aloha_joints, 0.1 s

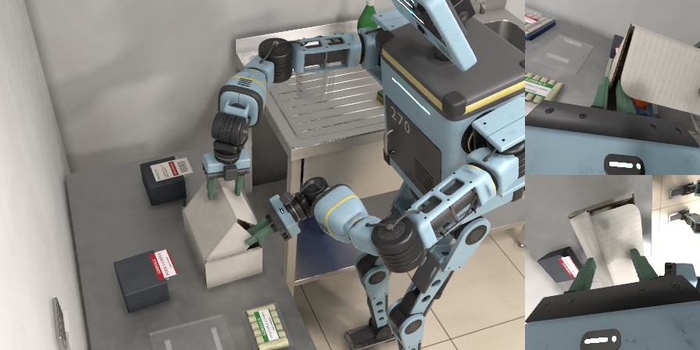R joints 102 15 -93 66 -93 84 -35, 586 -90 202, 10 0 -100, -99 6 -10, 63. L joints 84 16 -104 98 0 -82 106, 562 27 139, 92 0 -39, 2 -100 4, 15. Torso joints 500. Base. Camera 952 1049 1329, -29 -69 -67, -92 38 0
[1.458, 0.284, -1.816, 1.717, 0.005, -1.427, 1.851, 0.14, 1.783, 0.260, -1.622, 1.150, -1.626, 1.468, -0.615, 0.57, 0.500, 0.000, 0.000, 0.000]

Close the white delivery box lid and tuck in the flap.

[1.481, 0.315, -1.816, 1.844, 0.031, -1.516, 1.849, 0.14, 1.778, 0.289, -1.643, 1.226, -1.688, 1.411, -0.558, 0.46, 0.500, 0.000, 0.000, 0.000]
